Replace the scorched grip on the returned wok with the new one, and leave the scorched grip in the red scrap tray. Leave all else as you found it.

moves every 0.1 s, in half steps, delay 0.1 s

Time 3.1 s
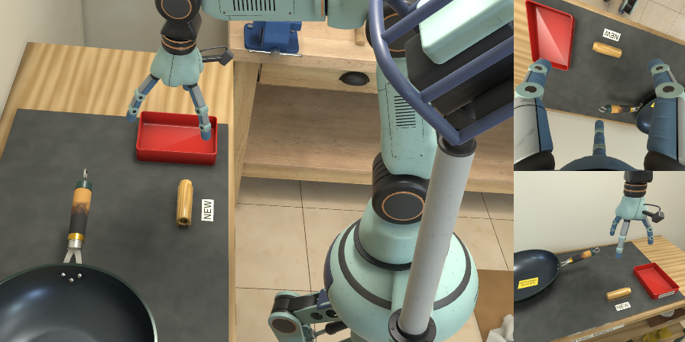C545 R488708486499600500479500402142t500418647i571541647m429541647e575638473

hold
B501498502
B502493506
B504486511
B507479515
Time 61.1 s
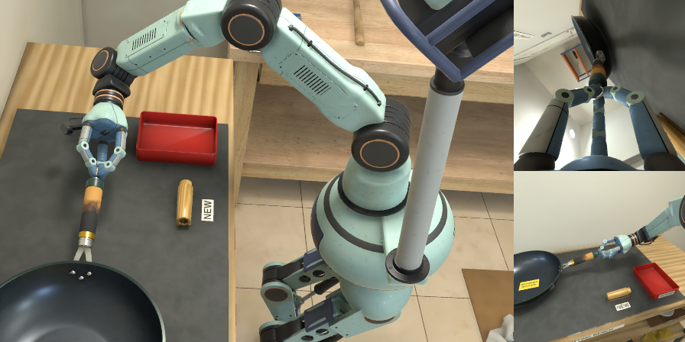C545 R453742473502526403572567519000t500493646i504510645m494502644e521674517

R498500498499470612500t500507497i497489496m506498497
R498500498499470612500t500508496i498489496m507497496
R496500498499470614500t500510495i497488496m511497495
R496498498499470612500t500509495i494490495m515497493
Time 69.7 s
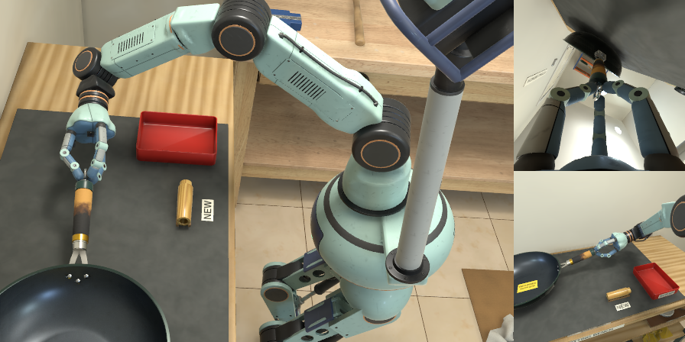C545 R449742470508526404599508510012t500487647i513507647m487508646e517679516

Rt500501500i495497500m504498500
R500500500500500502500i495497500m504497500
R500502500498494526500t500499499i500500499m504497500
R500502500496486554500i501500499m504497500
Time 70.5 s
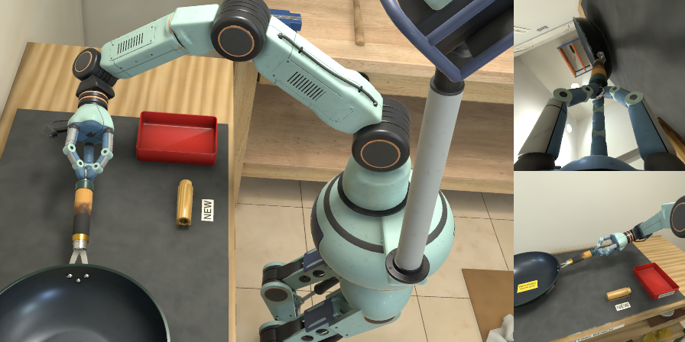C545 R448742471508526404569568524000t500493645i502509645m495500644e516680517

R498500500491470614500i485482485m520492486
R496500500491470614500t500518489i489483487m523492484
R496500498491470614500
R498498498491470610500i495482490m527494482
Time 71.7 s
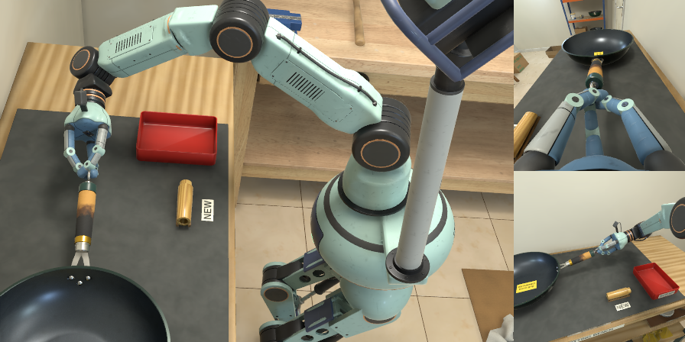C545 R447742471508526404414551507011t500507640i485506638m491486643e516681517

R501502492493470610500
R500500494493470612500
R500496498491470614500
R502496502491470614500t500496502i513495506
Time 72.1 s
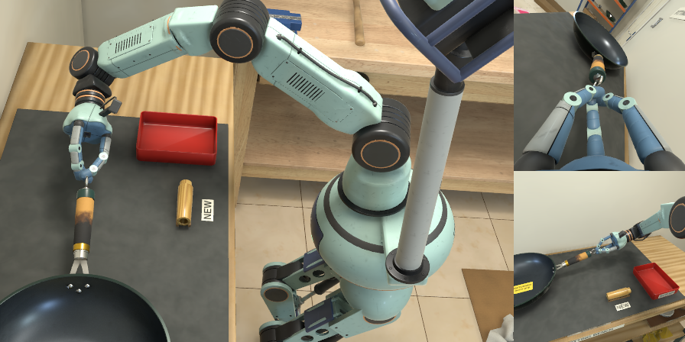C545 R447741470508526404405473485002t500501644i489506640m491490645e516681516

R504496502490470616500t500495502i514495506
R504496502491470614500i514495506
R504498502493468614500t500502499i506491501m513507496
R502500504493470612500t500505497i503489499m517505494
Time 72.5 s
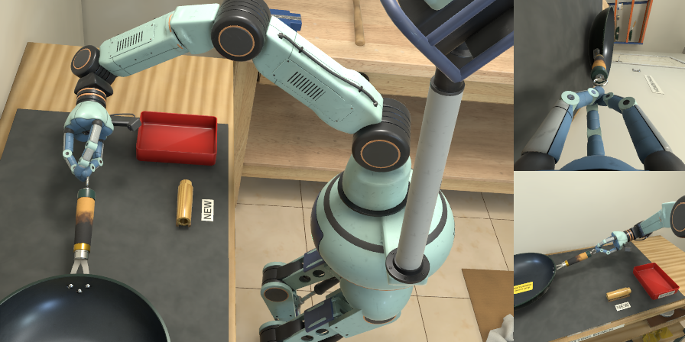C545 R447741471507526404463411473001t500500645i490507641m491490645e517680517

R502500504491470614500t500506497i502489498m518504493
R504500504491470610500t500504497i504489499m516505494
R504500504493476590500t500501499i507492502m512508497
R502500504495484562500t500499500i508498503m506505499
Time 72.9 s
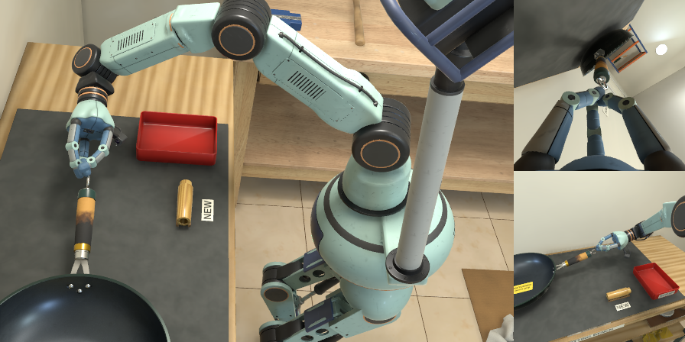C545 R448740472507526404545413480001t500501644i489506640m492490644e517679517

R500500504497490534500t500492502i512501505m501508501
Rt500479503i524508507m489514503
R500500502500500502500t500471503i534514507m479520503
Rt500475502i532514505m479521502
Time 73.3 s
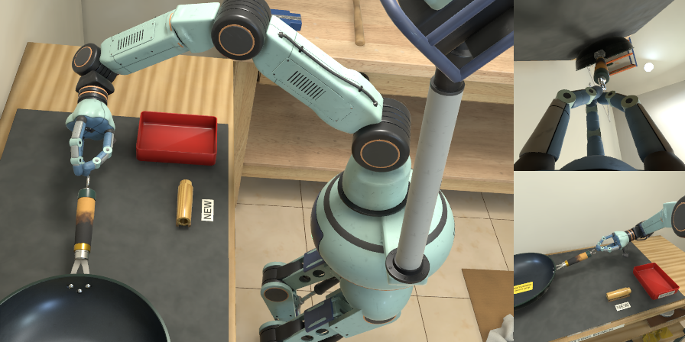C545 R448740472508526404564424485006t500491645i500509644m486495646e517680517

Rt500483500i522505501m487517500
R500500500500500498500
R500500500502506480500m500506500
R500500500504512454500
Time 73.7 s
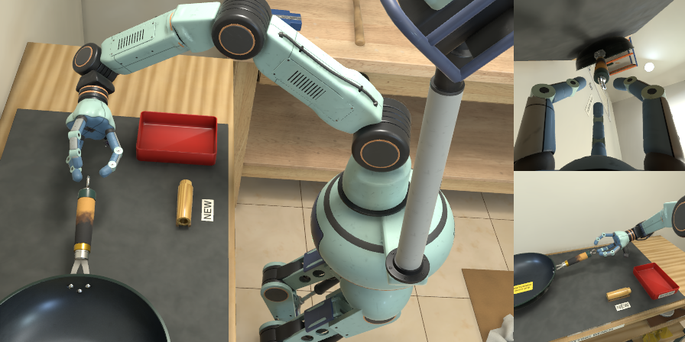C545 R448740473507526404562423484048t500468646i527517647m471515647e517679517

R498500500506520424500
R498502500508526402500
R498502500509528392500
R500502500509530388500
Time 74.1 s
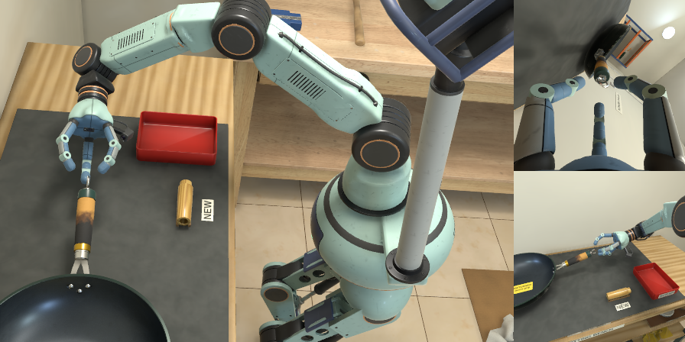C545 R448741473507526404504404474049t500467646i528517647m471516647e517680517

R500502500509530390500
R500500500509528392500
R498500500507522412500
R498502500505518434500
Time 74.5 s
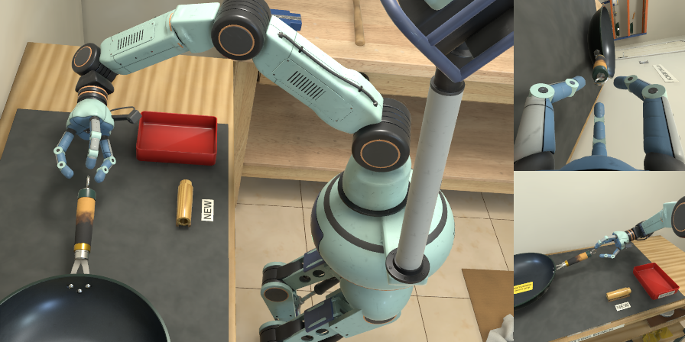C545 R448741473508526404430433476049t500467646i528517647m471516647e517680517

R500502500503510462500
hold
hold
R500498504t500504500i496497500m504498500
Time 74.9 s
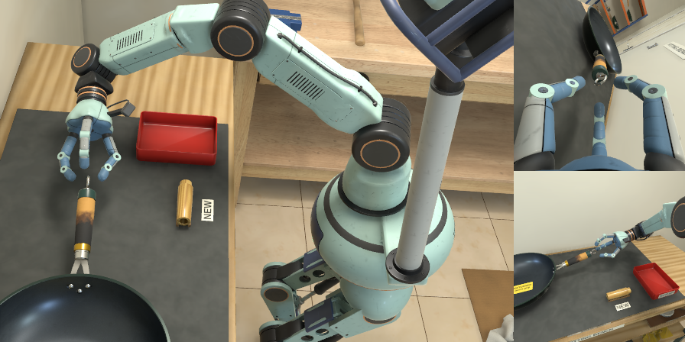C545 R448741473508526404415452480049t500467646i528517647m471516647e516680517

R499498508t500503499i496497499m505497498
R499496512t500510497i487492496m514492495
R497496516t500503500i496498499m505497499
R498494522t500509497i488493495m512493495
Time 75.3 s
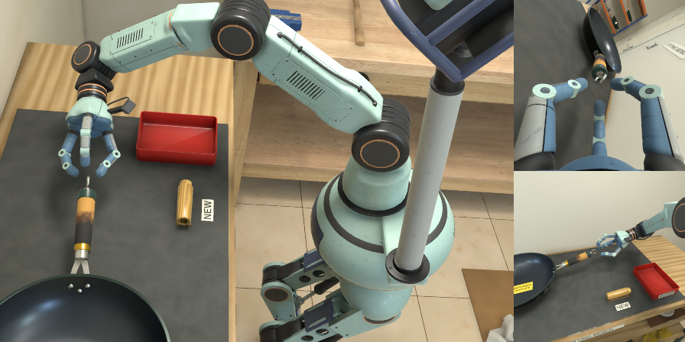C545 R447740475508526404415452480033t500474645i521512645m479512644e516680518

R498494524t500497502i505503502m495503502
R498492524
R498494520
R499496512
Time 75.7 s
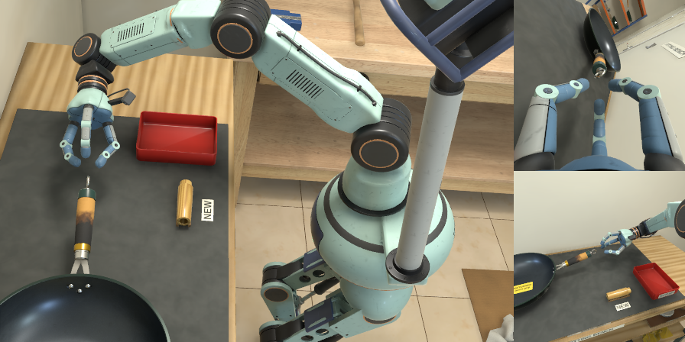C545 R447739480508527404415452480036t500473646i522513646m478512645e516681520

R499498508m498501501
hold
hold
hold
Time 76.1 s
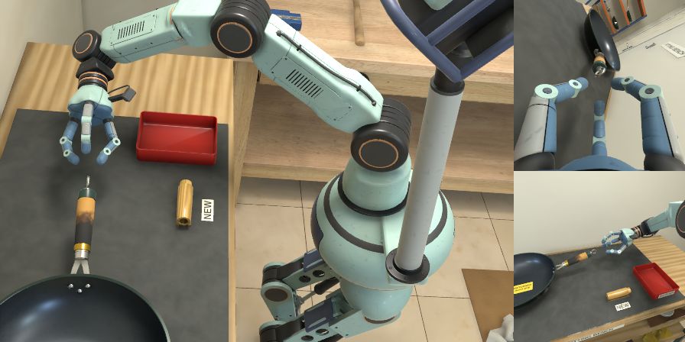C545 R447739481508526404415452479040t500472647i524514646m476514646e516681521

R502500498501504488500t500503499i497498499m503498499
R504500496502508474500t500510497i489493496m512493496
R509498493504514452500t500504499i496497499m505497499
R511498491505518434500t500510497i487493495m513493495
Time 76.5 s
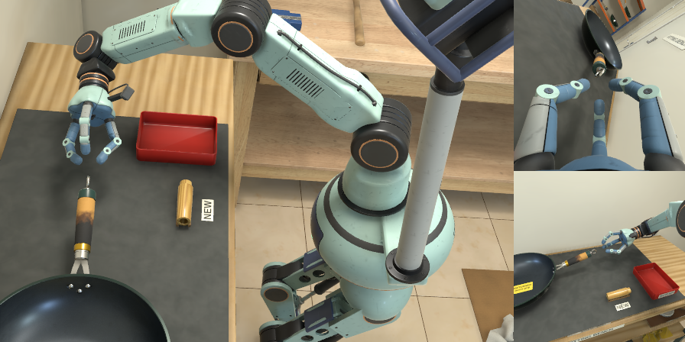C545 R448739480508526404408464483028t500477645i519511645m481511645e517681521

R511498487507524416500t500496502i504503502m495503502
R509500485508526404500
R505502484508528400500
R503504484508528398500i504502502
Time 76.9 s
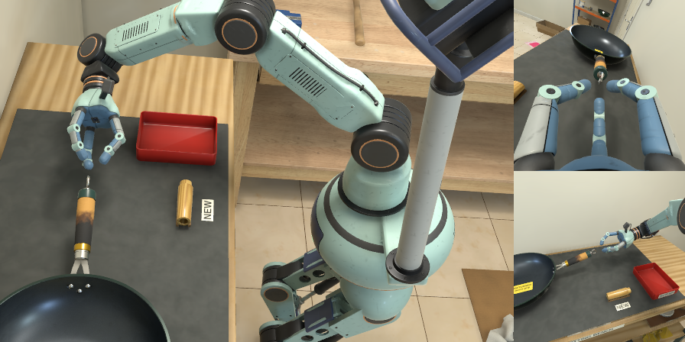C545 R450738478507527404404528500030t500476646i519511645m480511646e518678520

R503502484508528398500
R501504486509528396500
R501504486508528398500
R501506484506528398500
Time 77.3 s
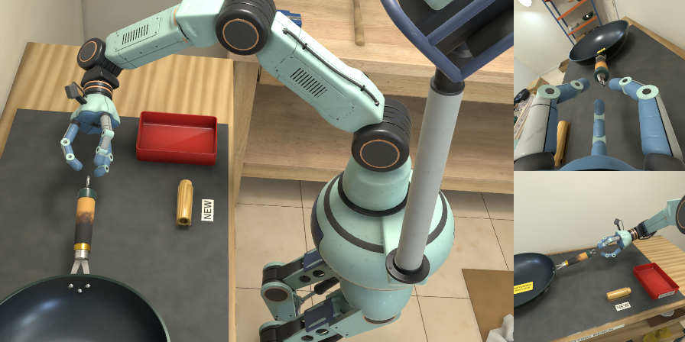C545 R450739474507527404451585520035t500475647i522513647m478513646e518677518

R501504484506530398500
R501504484508528398500
R501504484509528396500
R501506486508528398500
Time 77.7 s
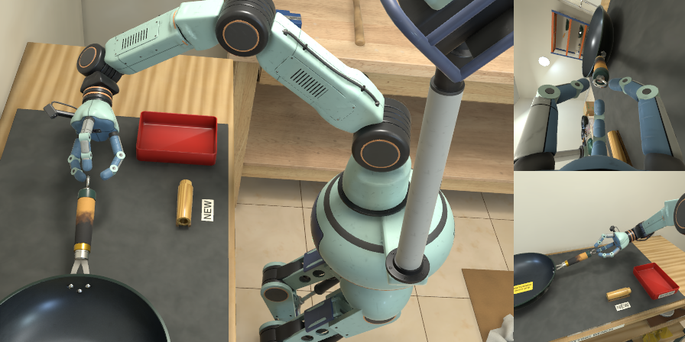C545 R450740471507527404528592528035t500475647i522513647m478513646e518677517

R501504486508528400500
R501502484506528400500t500505500i495497500m504498500
R501502486505524410500
R501504488506522422500t500505500
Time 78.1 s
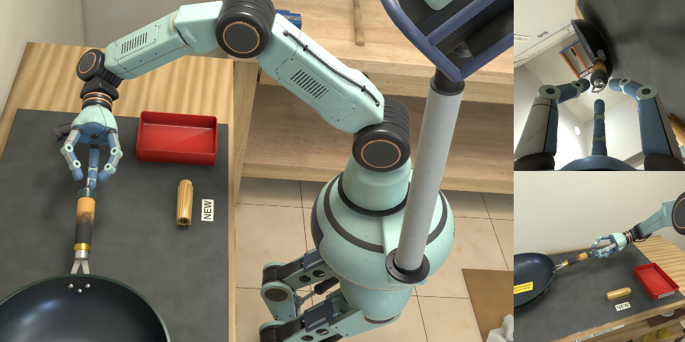C545 R451741468507526404587546519031t500477647i520512647m479512646e518677515

R501504492505516444500t500505500i495497500m504498500
R500500496503510466500t500505500i495497500m504498500
R500500498501504482500t500505500i495497500m504498500
Rt500505500i495497500m504498500
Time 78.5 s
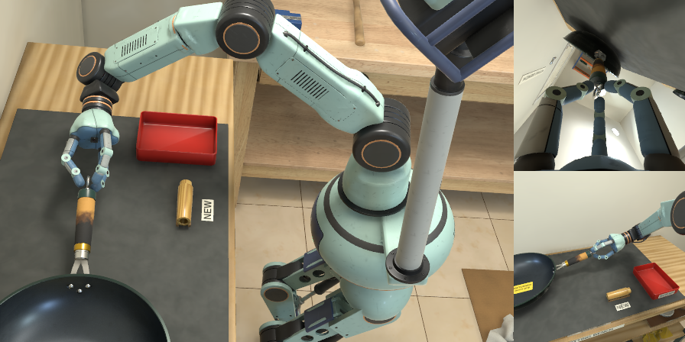C545 R451741466507526404599510510019t500483647i515508647m484510646e518676514

Rt500505500i495497500m504498500
Rt500505500i495497500m504498500
Rt500505500i495497500m504497500
Rt500505500i495497499m504497500
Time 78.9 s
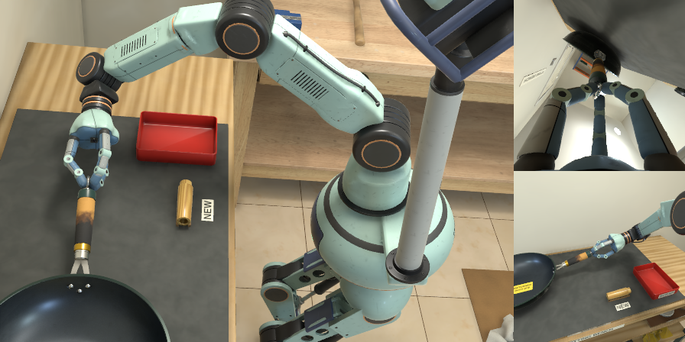C545 R451741466507526404599509510008t500489647i509505647m488507647e518677514

R500500500500500502500t500505500i495497499m504497500
R500500500498494522500t500500499m504497500
R500502500496486550500m505497500
R498502500493478580500m505497499
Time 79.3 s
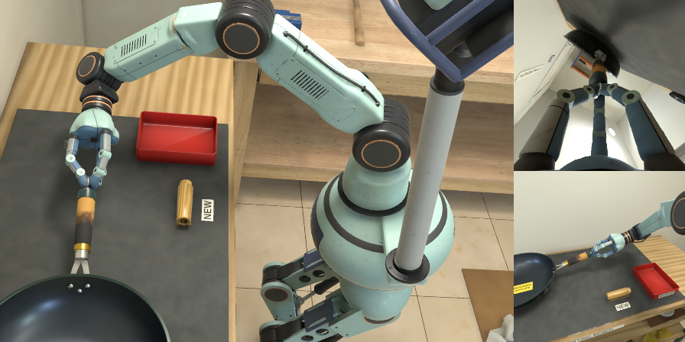C545 R451741466507526404597521513001t500491647i506504647m491505647e518677514

R498502500492474602500t500509497i492494495m508496495
R498502500491470610500t500517492i483488487m517491487
R498502500491470612500t500520489i481484484m521490484
R496500500491470612500t500520488i483481483m522491483
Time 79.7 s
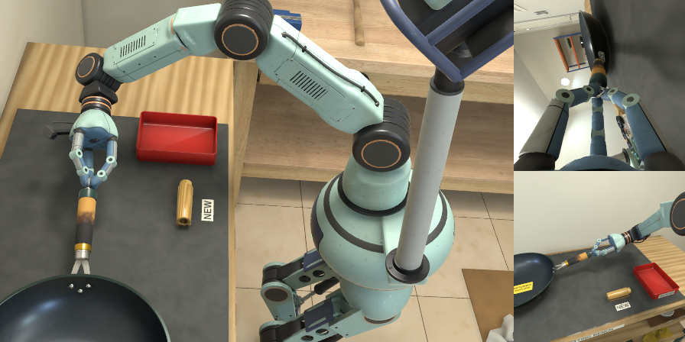C545 R450742466507526404553581526001t500492647i497510644m492500646e518677514

R496500500493470614500t500521487i485478483m524491482
R498498500493468614500t500523486m526491481
R498498500491468612500t500521487i493479488m526494483
R498498500493476590500m526498484
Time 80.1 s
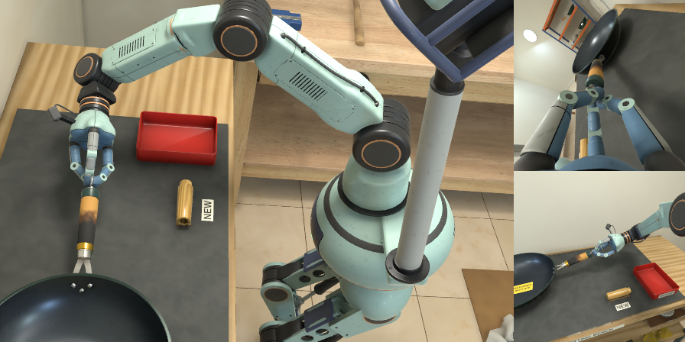C545 R450742466508526404470592523006t500506639i486506637m493490641e517678514

R498498500495484560500t500506496i496483491m524500486
R500498500497488542500t500502499i501486497m519504492
R500500500497490538500
R500498496497490536500t500487508i519496511m503516505
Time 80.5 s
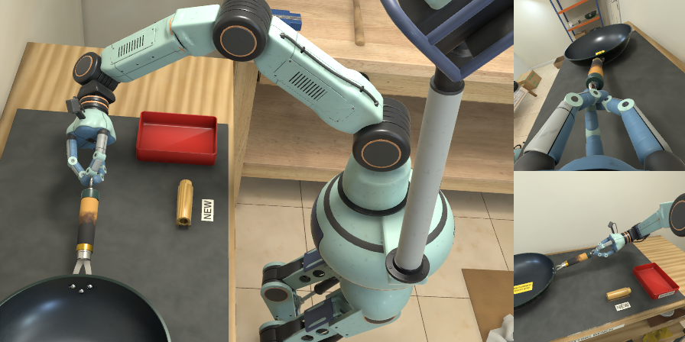C545 R449742467508526404430570514011t500509639i484506636m492486642e517678515

R500498496497490538500m504516505
R500498496497484562500
R498500496494476592500
R499500492493470608500
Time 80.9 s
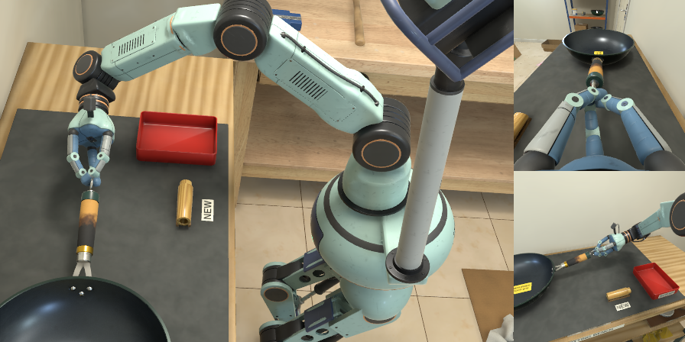C545 R449741467507527404407537503008t500505641i486505639m490487645e517678515

R501500490491470612500
R503500492491470614500
R502500494493470614500
R502500496493468612500
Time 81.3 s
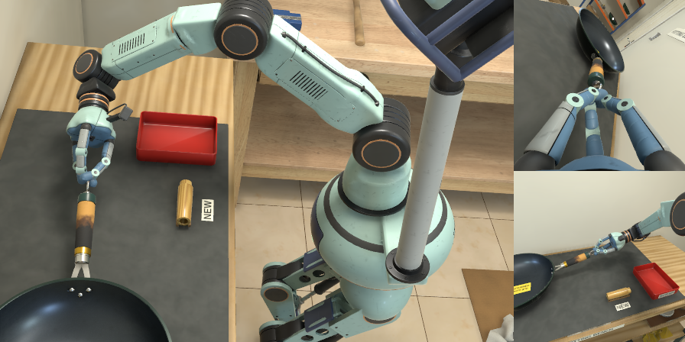C545 R449740467507526404412456482009t500506641i486505639m492486643e518678515

R502502494493468614500
R502502494493470614500
R504502496491470612500
R504502498491468612500
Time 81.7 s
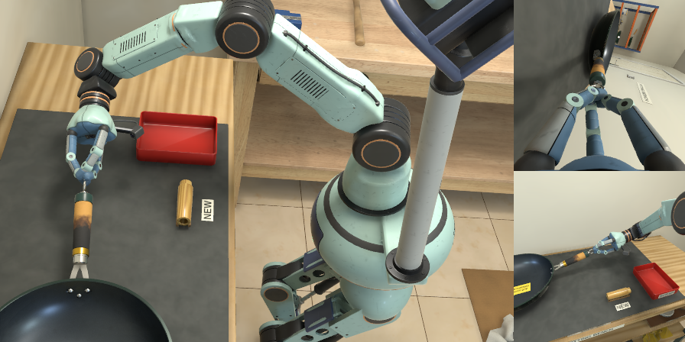C545 R449740467506527404480406472007t500505642i486505639m492487644e518677515

R504502498493468612500
R504500500494476592500t500492504
R504500500495482566500i515500507m503513502
R502500500497490536500t500489504i519502508m500514503
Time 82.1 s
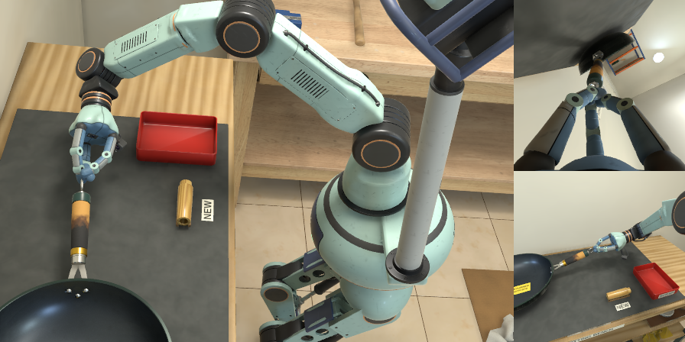C545 R450740468506527404553417480006t500504642i487505639m492487644e518676515

R500500500499496514500t500477506i529507509m490520504
R500498500t500468505i537512508m482525503
Rt500472503i536512507m483524502
Rt500482500i521507501m482517501
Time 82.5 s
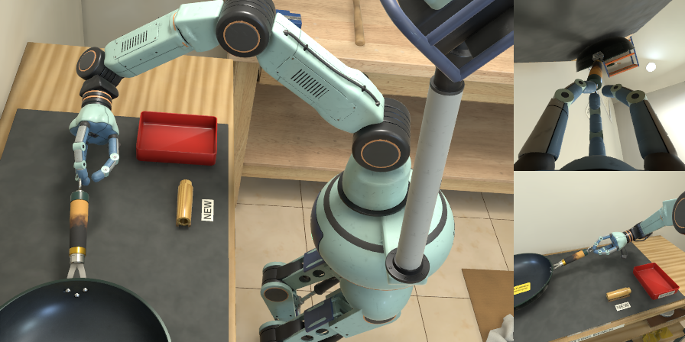C545 R450740468506527404563424483020t500480648i513511647m483504646e519676515

R500500500500500496500t500490499m492509500
R500500502502504480500t500495499
R498502500503512458500m501502500
R498502500504520430500
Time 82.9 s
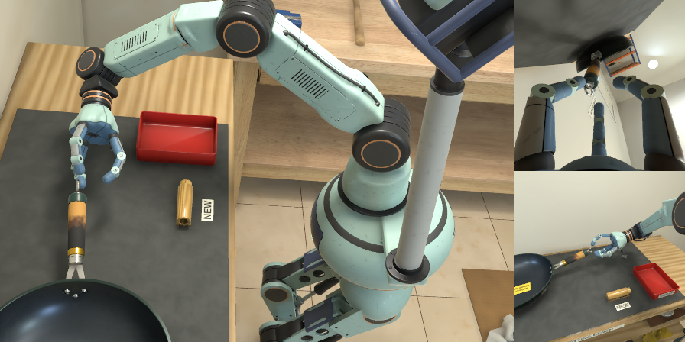C545 R450740468507527404554418481049t500467647i527516647m471516647e518676515

R500502500506526406500
R500502500509528394500
R500502500509530390500
R498502500507530390500
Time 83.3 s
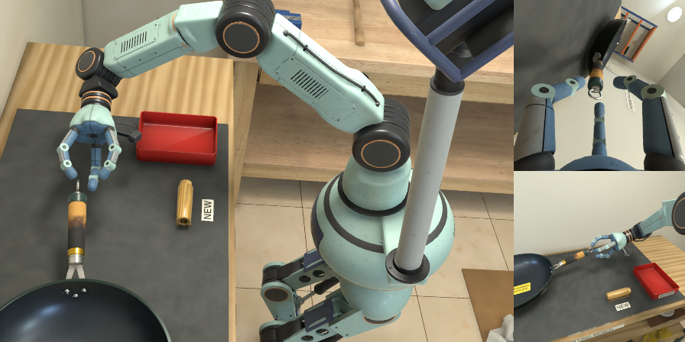C545 R450740468507527404485405472049t500467647i528516647m472516647e518677515

R498500500507530392500
R498500500506526408500
R500500500504520430500
R500502500503510460500
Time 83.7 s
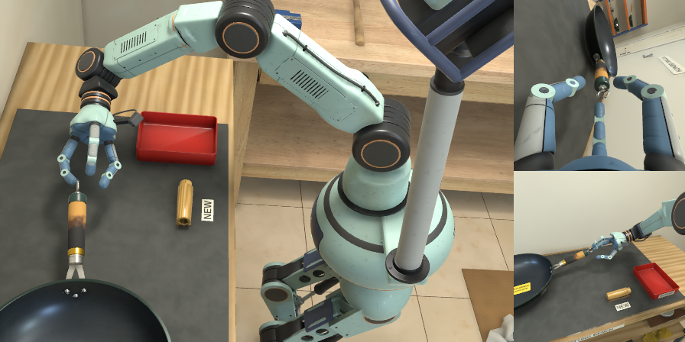C545 R450740468506526404421442479049t500467647i528516647m472516647e518677515

hold
hold
hold
R500498504t500502499i498498499m501499499
R499498508t500508498i491494497m508495498
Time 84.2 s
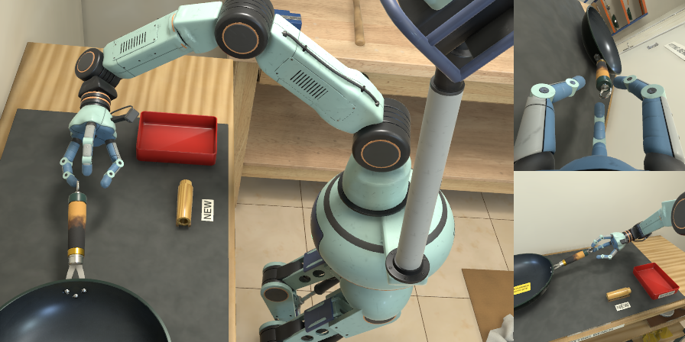C545 R450741468507527404415452481049t500467647i528516647m472516647e518677515

R499496512t500504500i497498500m504498500
R499496516t500507498i492495497m508495497
R498494522t500499501i501501501m499501501
R498494526i502501501m499501501
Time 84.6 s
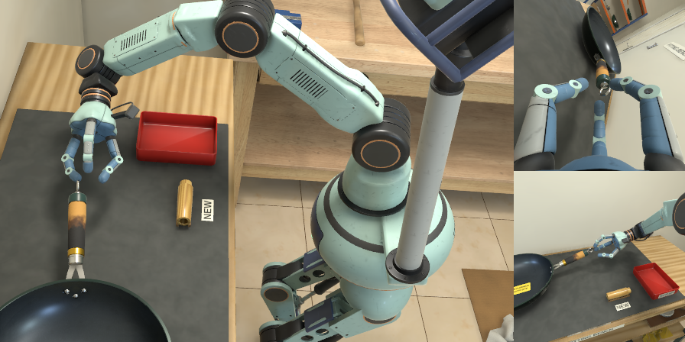C545 R450740471507527404415452480037t500473646i522513646m477513646e518677516

R498494524t500498501
R499494518
R499496512
R499498510
